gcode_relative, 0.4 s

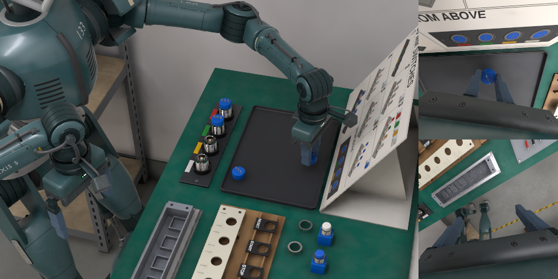R 379 -243 240, 0 0 -100, 0 -100 0, 110. L 573 278 44, 1 0 -100, 1 -100 0, 28. Base. Camera 1076 -783 1195, -44 58 -68, 82 57 -4

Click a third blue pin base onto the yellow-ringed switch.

T2 G91 G1 X-55.8 Y-19.5 Z26.7 A0.2 B0.2 C-4.4 S17.4
